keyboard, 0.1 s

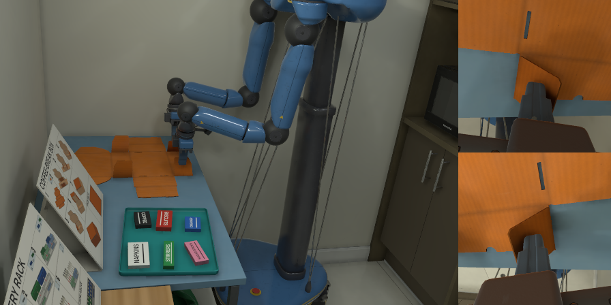R -155 790 1902, 5 97 -22, -23 23 95, 0. L -107 791 1703, -5 97 22, -23 -23 95, 0. Base. Camera 1648, 4 40 92, 100 -9 0

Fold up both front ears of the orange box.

R> d2 f9 s9 i1 L> a3 f9 w9 k1
